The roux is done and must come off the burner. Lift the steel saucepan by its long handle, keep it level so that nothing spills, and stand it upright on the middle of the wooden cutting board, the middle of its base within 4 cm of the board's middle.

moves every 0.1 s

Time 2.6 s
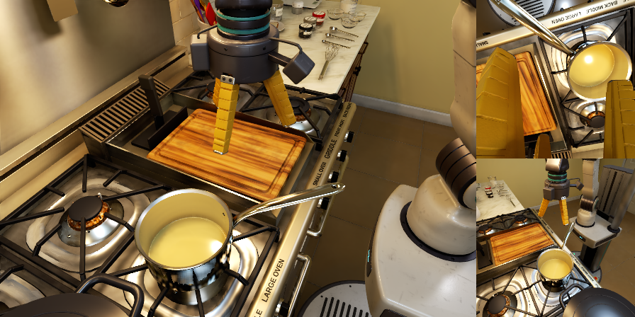C543 R502571345500600500457500410101e569516346

R500500501500500500475
R501499501500501501500
R503497500500503504500
R506494497500506508500
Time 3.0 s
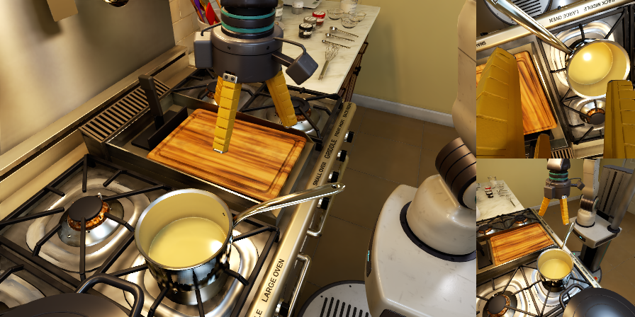C543 R503570345496600500454498411099e571515345

R509492494499509512500
R511489493498512515500
R512488492496514518500
R512488491495515519500
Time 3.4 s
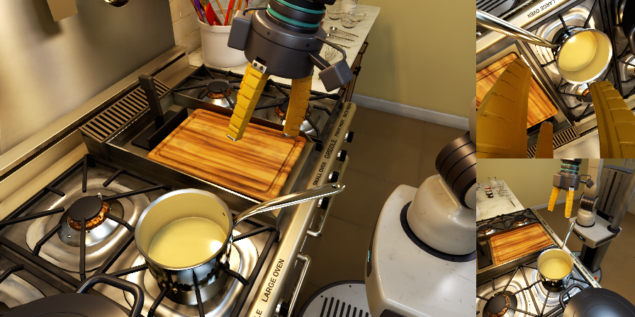C543 R508566341471596499440481422076e589510345

R511488491493514519500
R510489492492514519500
R509490493490514519500
R508491493489513519500
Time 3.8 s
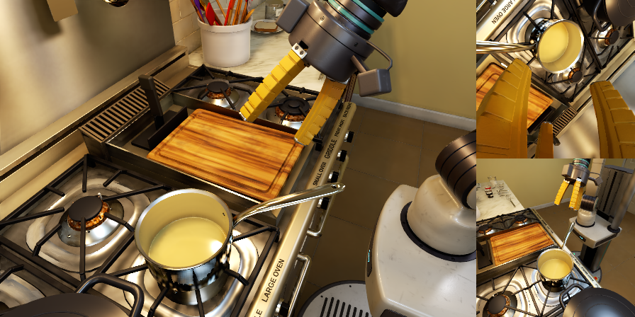C543 R512561338444583495434453441076e610509346

R507491493488511518500
R505492495489510515500
R504494497490508512500
R502497498492505509500
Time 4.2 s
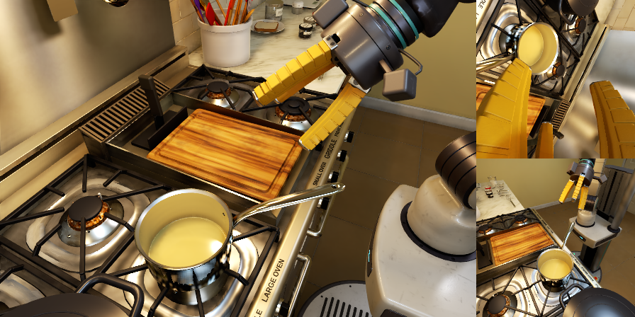C543 R515558335427568492440431460076e624512348

R501498499495503506500
R500499500
R500500501499500501500
hold
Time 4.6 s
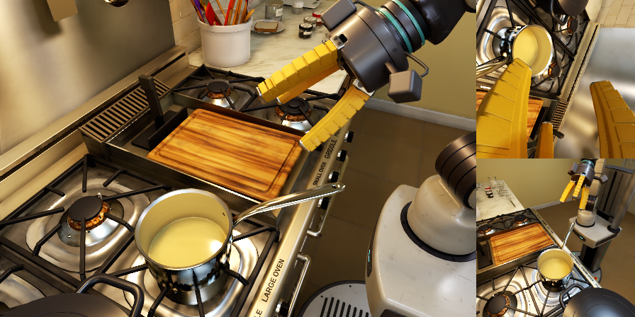C543 R515558335424564491442427463076e627513348

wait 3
R499500502
R498500503
R499500503500500500500
R499500502
hold
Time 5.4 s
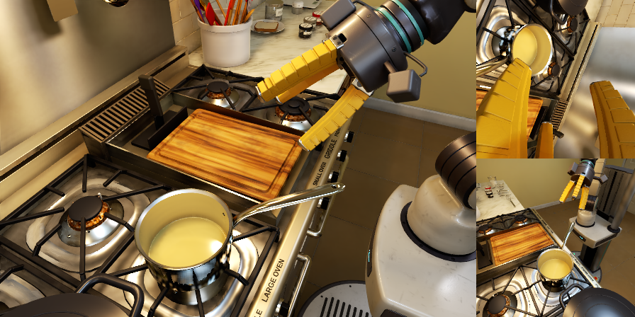C543 R515558335424564491442427463076e627513348

hold
R499502501
R500507502e500507500
R500514502e500515500
R500520501e500520500
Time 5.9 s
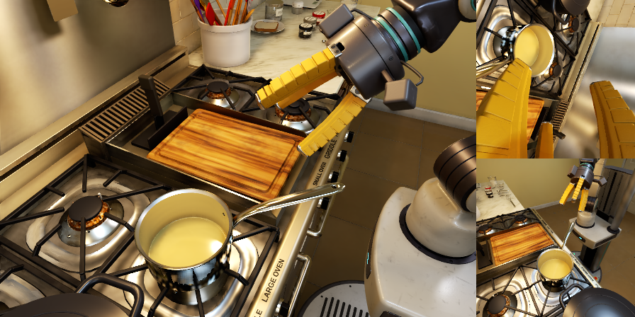C543 R515561335424564491442427463076e627516348

R499524501e499520500
R499525502e499520500
R499523502e499520500
R500520501e500520500
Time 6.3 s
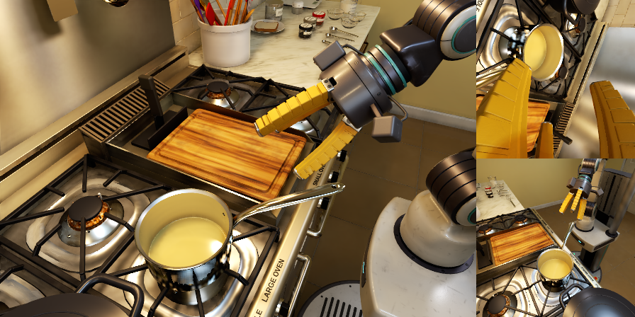C543 R515572335424564491442427463076e627525348

R500519501e500520500
R500519502e500520500
R499520502e499520500
R499519501e499520500
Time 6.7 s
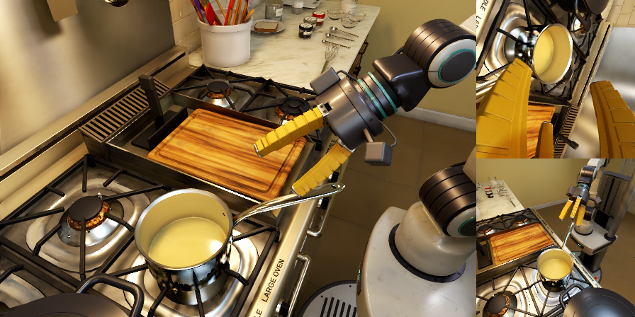C543 R515581335424564491442427463076e627534348

R499520501e499520500
R500519502e500520500
R500515502e500520500
R499508501e500515500
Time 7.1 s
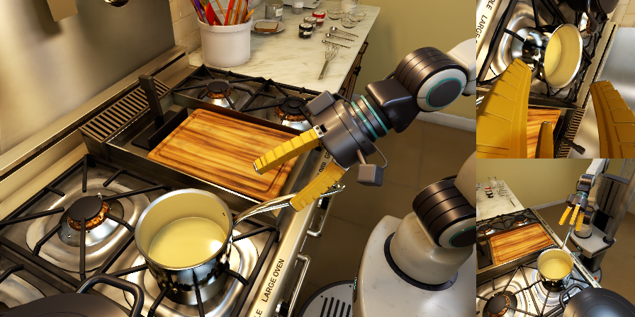C543 R515589335424564491442427463076e627543348

hold
hold
hold
hold
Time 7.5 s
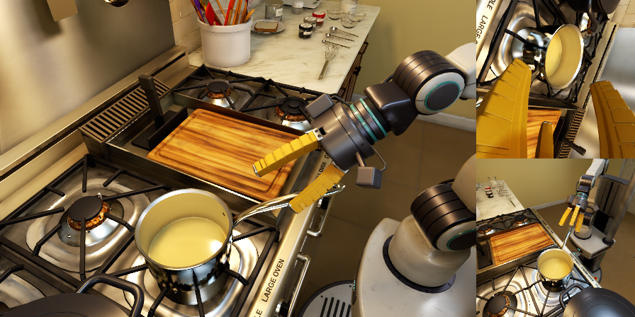C543 R515589335424564491442427463076e627544348

hold
R500507503499501499500
R499514504498503499500
R498524506497504499500
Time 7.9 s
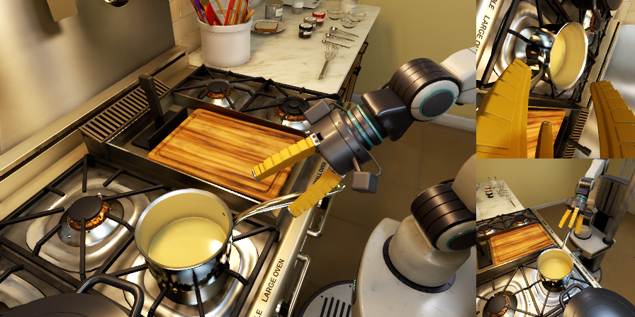C543 R515593336424565492441427466076e626544348

R498531508498504500460
R498531507499503500460
R498526506500502500460
R498518505
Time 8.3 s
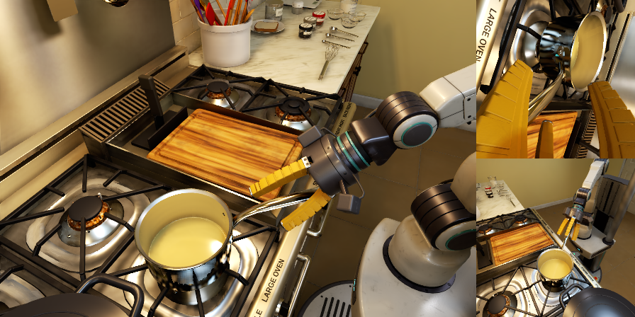C543 R514606338424565494439426470070e622543347

R499510504500501500460
R500504502500500500464
hold
hold
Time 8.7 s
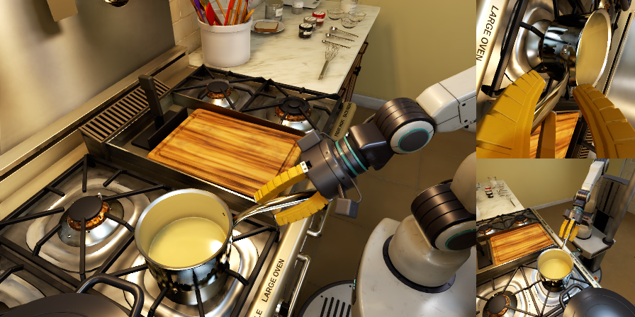C543 R514608339424565494439426469036e621543347

R499501502500500499460
hold
hold
hold
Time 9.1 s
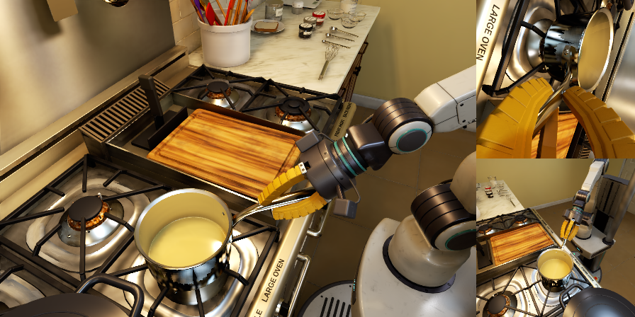C543 R514608339425566495439427469015e621542347

R500498501
hold
R500499501500500501500
R500497501500500503500
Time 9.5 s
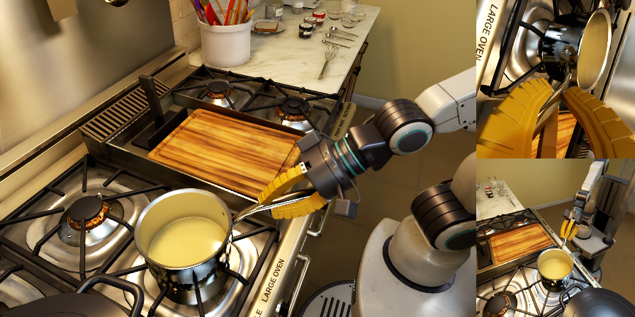C543 R514608339423564494441426469014e621542347

R500494501500499504500
R501491501501499505500
R501488501501499505500
R499480501501499505500
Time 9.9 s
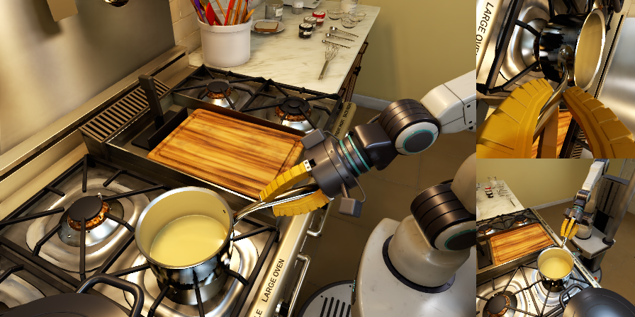C543 R514605339421561494444424467013e623543347

R498475500
R500473500499500505500
R500473500
R499476500
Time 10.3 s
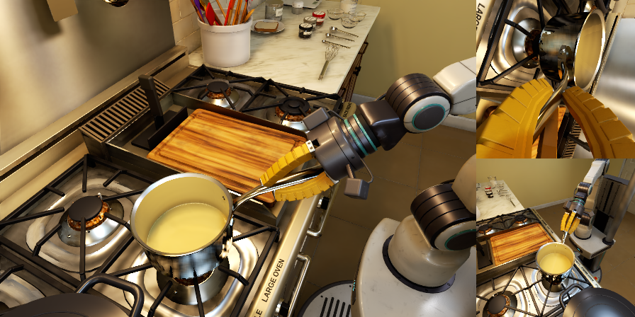C543 R514595339421561495444425466013e627544347

R499482500
R499489500
R500494500
hold
hold
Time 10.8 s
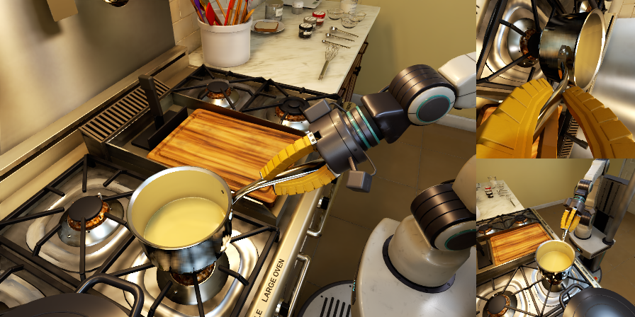C543 R514593339421561495444424466013e627544347

R501496504499501505500
R502496509499503505500
R505496518499506505500
R507496526499509505500
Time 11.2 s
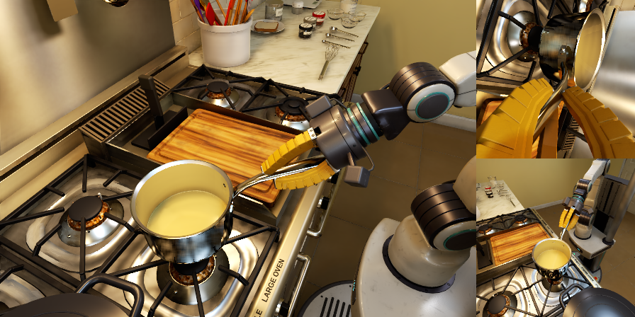C543 R515593344421561499442424469013e629545346

R510497535499513505500
R512497541499515504500
R512497545499516504500
R512497545499517504500
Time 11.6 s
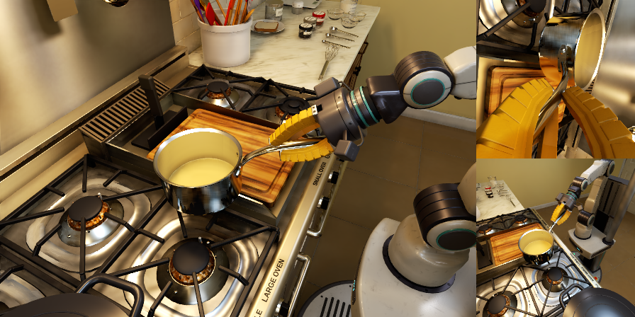C543 R520593363423562516436425483013e631545340

R512497545500517505500
R512498545500516505500
R511502544501515505500
R510508541501514505500
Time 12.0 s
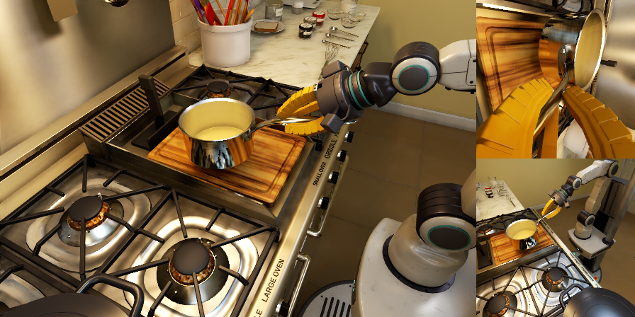C543 R525594384430562535434425501013e626545334

R507517529501510505500
R503524517501506504500
R500521506
R499513500
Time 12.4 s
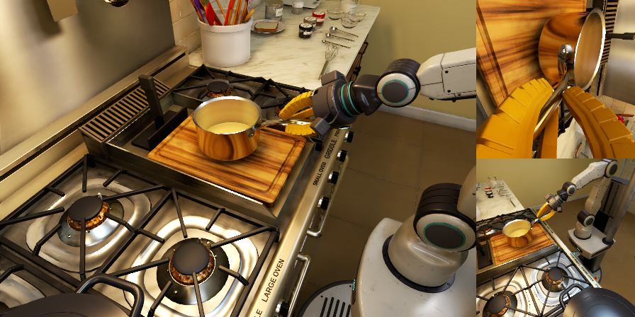C543 R528604394434562543434425508013e620543334

R499507498
R500506498
R500505499500500502500
R499503499498500499500
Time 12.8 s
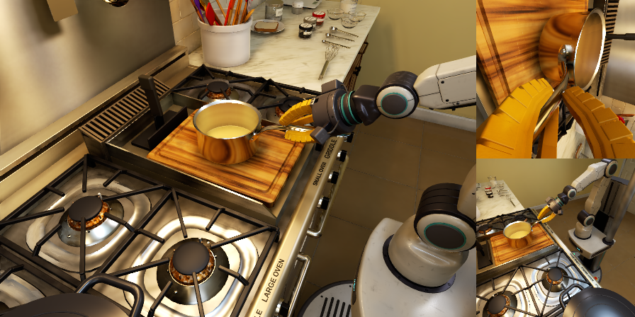C543 R528607394432560543437423507013e619543335

R499503500496500497500
R500504500496501496500
R500504500497500497500
R499503501
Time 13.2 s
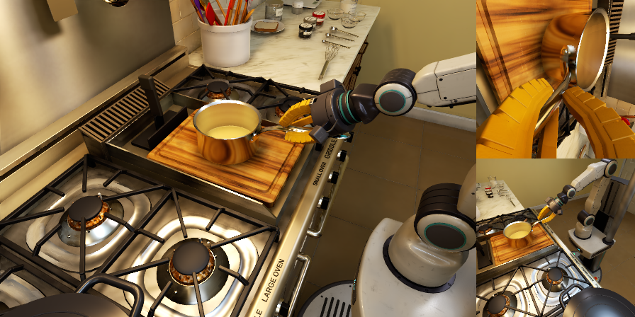C543 R528607393434563542435425510013e619543335

R499502501498500498500
R499501501
hold
R498503502498500498537
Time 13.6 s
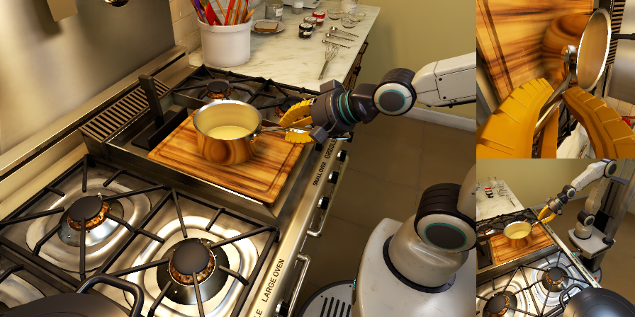C543 R528608393435563542434425510013e619543335

hold
hold
hold
hold
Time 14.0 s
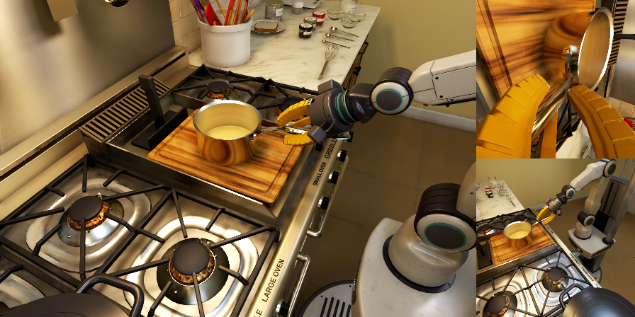C543 R527608394436564541433426511031e618542336

R500500500
hold
hold
R500499501500500500540
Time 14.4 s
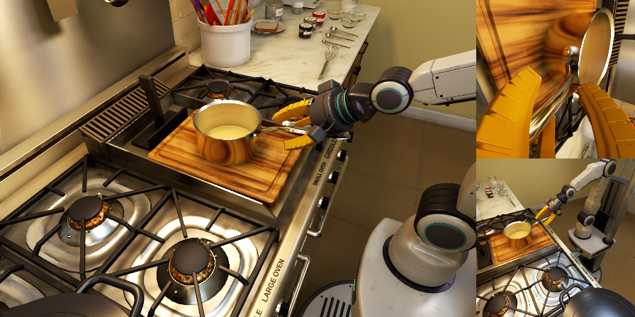C543 R527608393436565541433427511051e618542336

R499495500500500500540
R499488499500499500540
R498477497500499500540
R498468496500498500540
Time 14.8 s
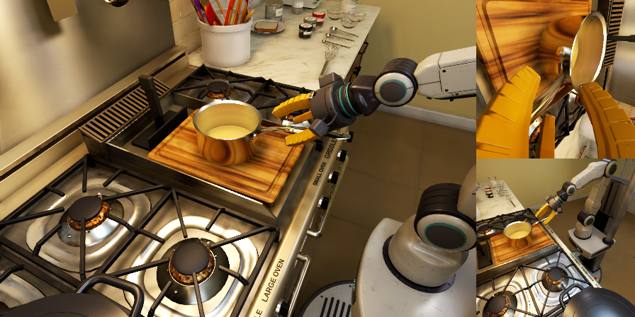C543 R527602392435565540433426510058e620543335

R498463495500498500540
R498462495499498500534
R498463496
R498466497500498500500
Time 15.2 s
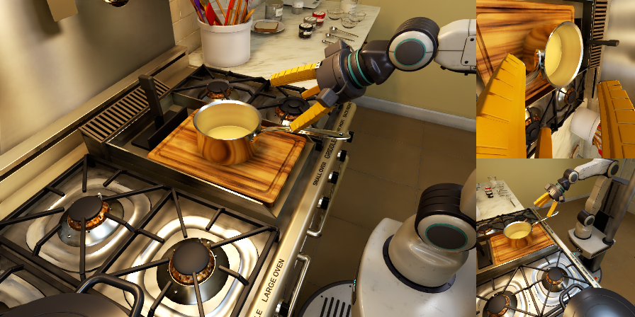C543 R527586390434565538433427509091e624544333

R498474498
R498484499
R499493500
R499499501
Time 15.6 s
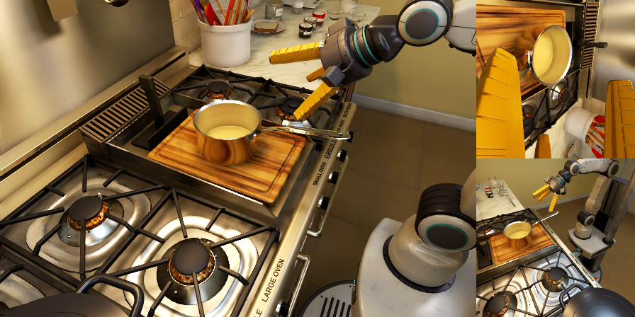C543 R527577389434565538433427508101e624544333

hold
hold
hold
hold
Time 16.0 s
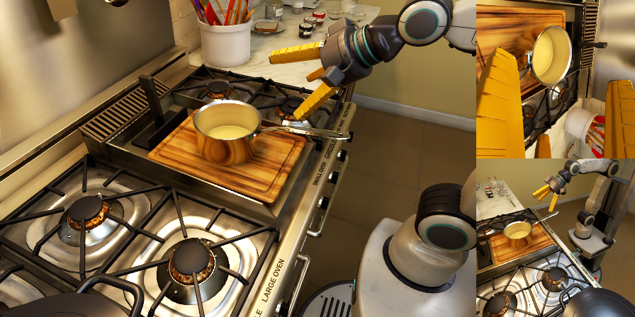C543 R526577389434565538433426508101e624544333

hold
hold
hold
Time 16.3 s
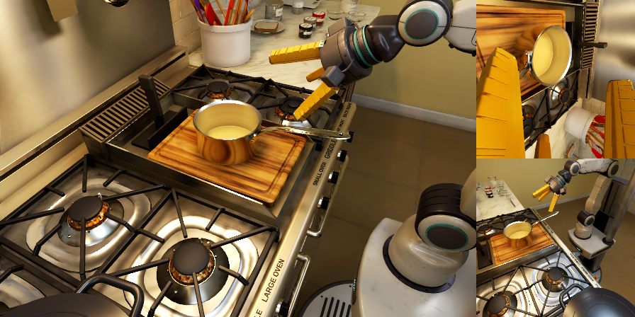C543 R526577389434565538433426508101e624544333

hold
hold
hold
hold
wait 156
done
